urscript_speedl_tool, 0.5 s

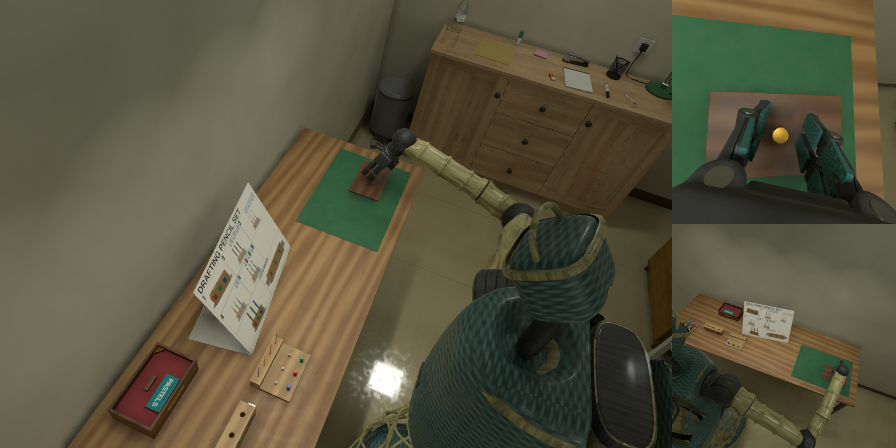R 304 1260 1417, -34 91 25, 58 -1 81, 45. Base. Camera 1315, 10 74 66, 99 -13 0

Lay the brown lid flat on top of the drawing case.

speedl(in_tool([-0.009, 0.000, 0.030, 0.00, 0.00, 0.00]), a=5)
rq_move(153)
set_base([0.000, 0.000, 0.000])
